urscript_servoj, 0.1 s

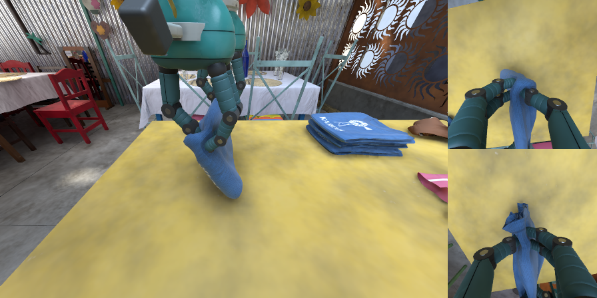R joints 102 25 -86 64 -79 81 -19, 528 8 956, 0 2 -100, -22 -98 -2, 3, tips 0 -7 145, 12 11 147, -12 15 145. L joints 79 35 -59 108 -99 101 163, 382 34 951, 0 0 -100, 22 98 0, 1, tips 0 0 143, 12 -18 146, -12 -19 145. Torso joints 485. Base. Head 0 35. Camera 196 0 1058, 82 0 -57, 0 -100 0
servoj([1.7737, 0.4450, -1.4992, 1.1257, -1.3731, 1.4100, -0.3343]) # right
rq_move(248) # right
set_thumb([0.000, -0.007, 0.145]) # right
set_index([0.012, 0.011, 0.147]) # right
set_middle([-0.012, 0.015, 0.145]) # right
servoj([1.3794, 0.6134, -1.0369, 1.8882, -1.7192, 1.7695, 2.8434]) # left
rq_move(252) # left
set_thumb([0.000, 0.000, 0.143]) # left
set_index([0.012, -0.018, 0.146]) # left
set_middle([-0.012, -0.019, 0.145]) # left
set_torso([0.485])
set_base([0.000, 0.000, 0.0000])
set_head([-0.0002, 0.6094])

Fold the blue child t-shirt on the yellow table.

servoj([1.8000, 0.4890, -1.4906, 1.1592, -1.3544, 1.4342, -0.2555]) # right
rq_move(254) # right
set_thumb([0.000, 0.017, 0.131]) # right
set_index([0.012, -0.010, 0.137]) # right
set_middle([-0.012, -0.001, 0.139]) # right
servoj([1.4517, 0.6449, -1.0590, 1.8775, -1.6480, 1.7484, 2.7552]) # left
rq_move(255) # left
set_thumb([0.000, -0.018, 0.131]) # left
set_index([0.012, 0.001, 0.138]) # left
set_middle([-0.012, -0.004, 0.139]) # left
